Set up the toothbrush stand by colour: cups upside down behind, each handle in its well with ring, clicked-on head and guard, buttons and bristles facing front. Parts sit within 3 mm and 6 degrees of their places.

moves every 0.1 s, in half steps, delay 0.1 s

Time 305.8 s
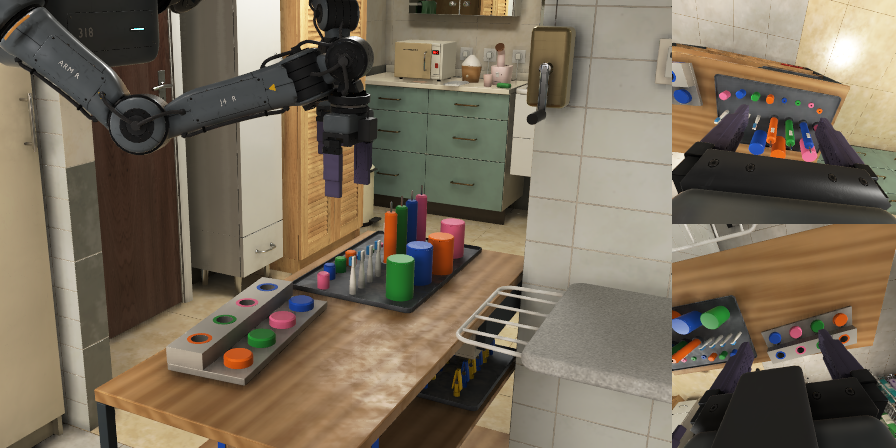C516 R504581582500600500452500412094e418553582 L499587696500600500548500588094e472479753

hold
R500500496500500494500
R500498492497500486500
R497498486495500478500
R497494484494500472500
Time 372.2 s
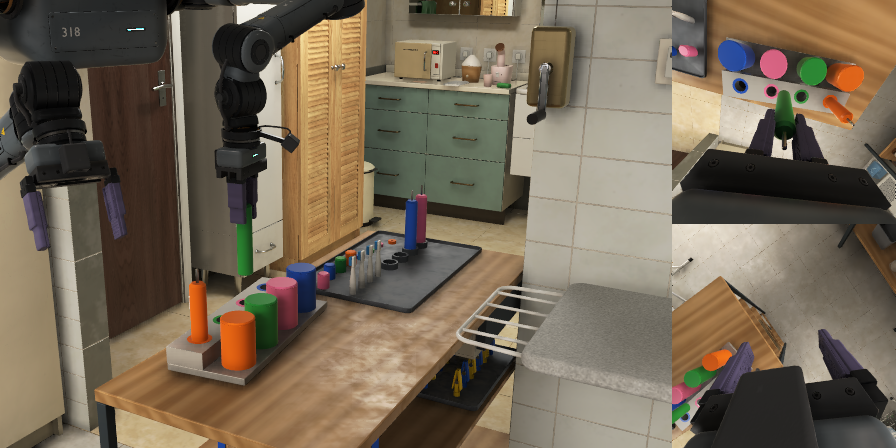C516 R414580506524589462420497440094e342578576 L455599585500600500462500407027e494503636

L476546468
L489536487
L496524493
L501512497
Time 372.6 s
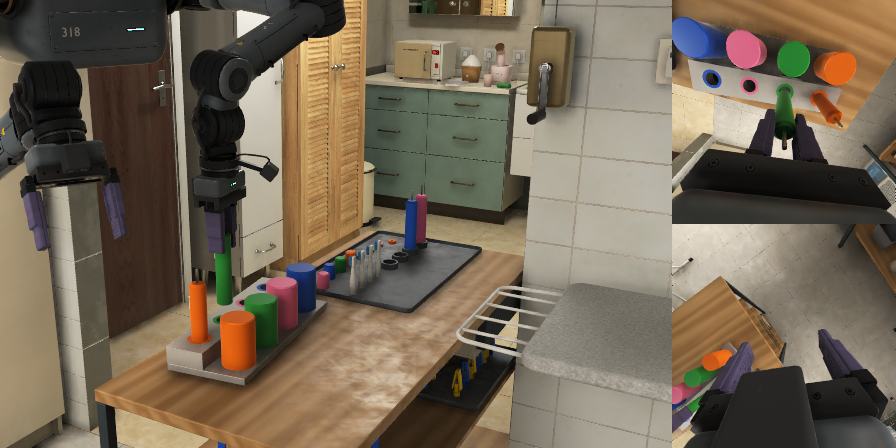C516 R414580506524589462420497440094e342578576 L449608579500600500463500407027e489508631

L502504499500498500500
hold
hold
L499508503
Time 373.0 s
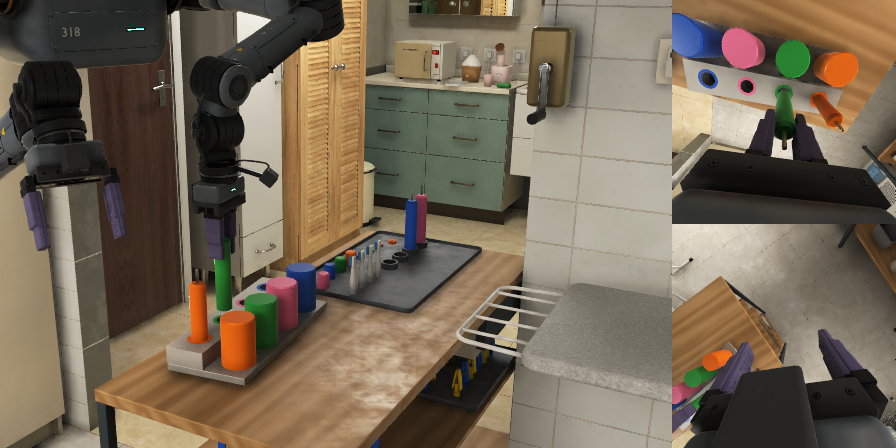C516 R414580506524589462420497440094e342578576 L450609578500600500464500407027e489509631

L499518503
L498522501
L500520500
L502522499
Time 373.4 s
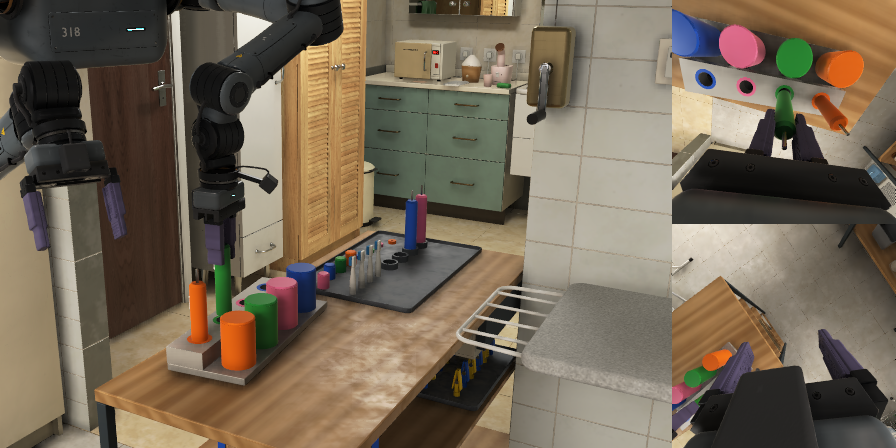C516 R414580506524589462420497440094e342578576 L449613578500600500464500407027e488511631

L500524500
L500528500e491510492
L500530500
L500524500
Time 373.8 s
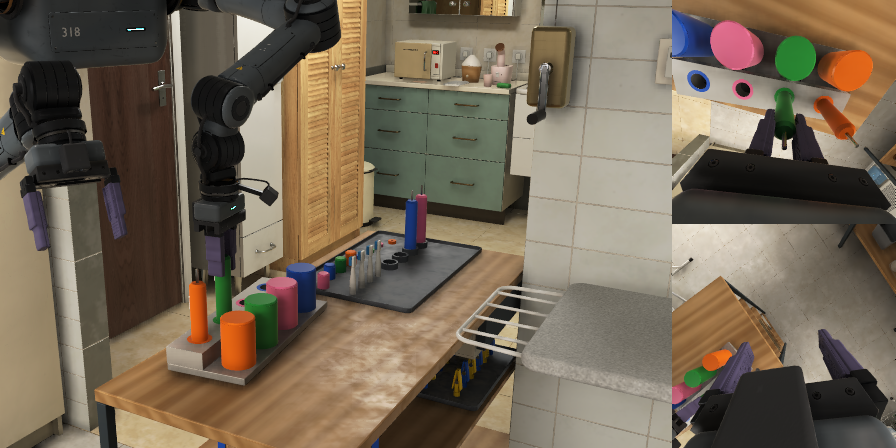C516 R414580506524589462420497440094e342578576 L449618579500600500464500407027e487513630

L500516500
L500508500
hold
hold
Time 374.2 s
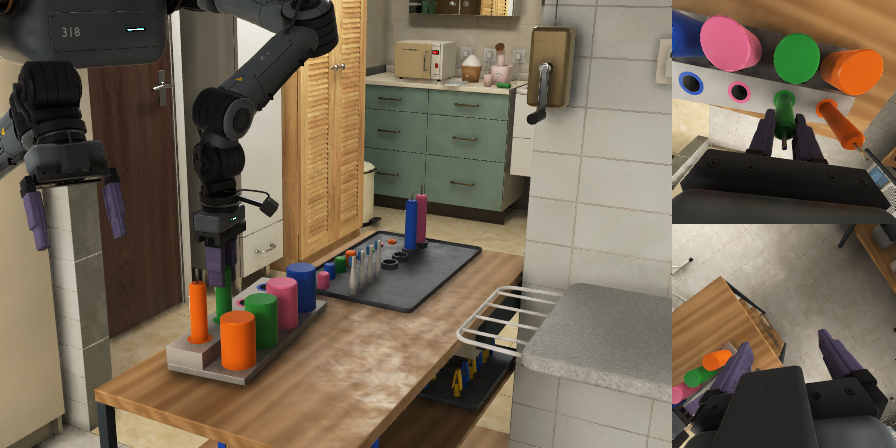C516 R414580506524589462420497440094e342578576 L449622579500600500464500407027e486516630

L500500500500500500513
hold
hold
hold
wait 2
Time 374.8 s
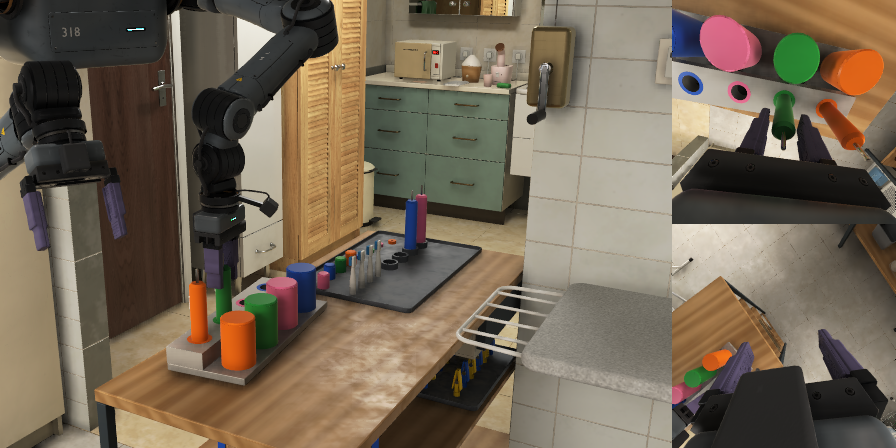C516 R414580506524589462420497440094e342578576 L449622579500600500464500407040e486516630

L500494500
L500472500
L500444500500502500500
L502416499
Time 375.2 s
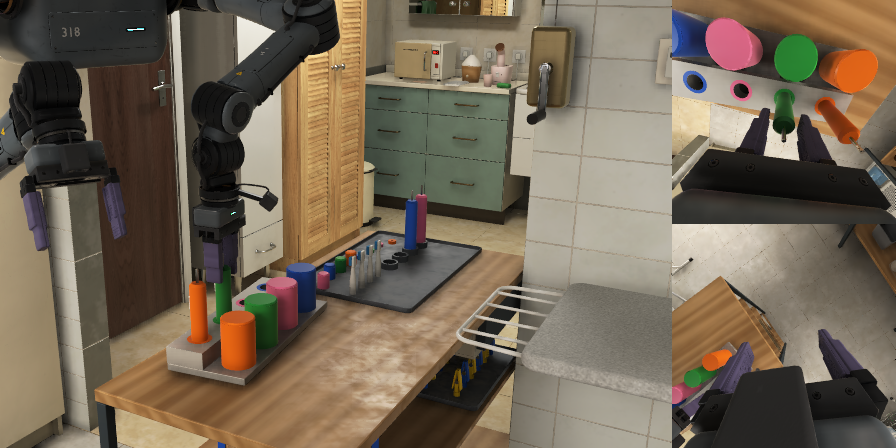C516 R414580506524589462420497440094e342578576 L449618579500600500463500407040e487514630

L506402504500502500500
L519408523500502500500
L534426545e540434541
L549460568502502499500e545436557
